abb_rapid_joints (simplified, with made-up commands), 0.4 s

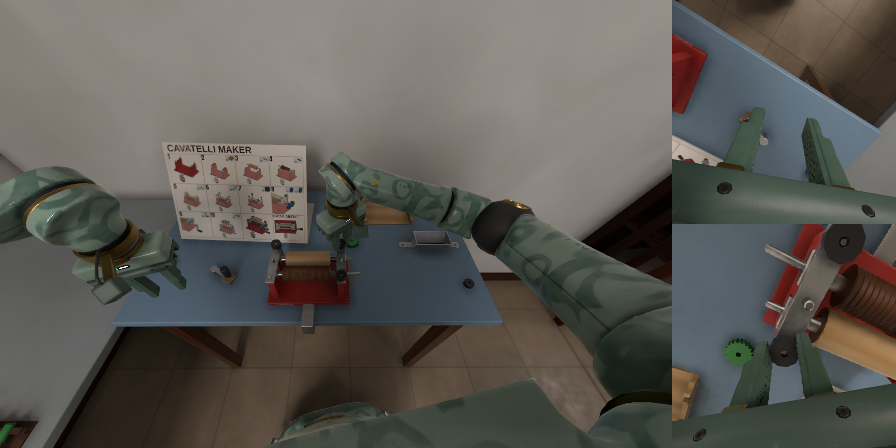R joints 69 23 -71 91 -157 121 174, 489 -96 123, -1 0 -100, -45 89 0, 24. L joints 121 57 -125 124 -111 83 -134, 397 260 198, 1 -1 -100, -14 99 -1, 36. Torso joints 335. Base. Camera 144 -15 590, 66 -13 -74, -19 -98 0
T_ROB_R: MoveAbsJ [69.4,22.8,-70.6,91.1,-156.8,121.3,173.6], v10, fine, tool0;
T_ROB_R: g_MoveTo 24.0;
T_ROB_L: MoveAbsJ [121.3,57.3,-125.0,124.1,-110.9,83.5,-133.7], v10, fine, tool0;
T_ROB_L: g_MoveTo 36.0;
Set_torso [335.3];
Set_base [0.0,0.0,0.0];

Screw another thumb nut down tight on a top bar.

T_ROB_R: MoveAbsJ [74.1,24.5,-77.2,91.8,-148.7,114.5,143.3], v80, fine, tool0;
T_ROB_R: g_MoveTo 34.0;
Set_base [0.1,0.0,0.0];
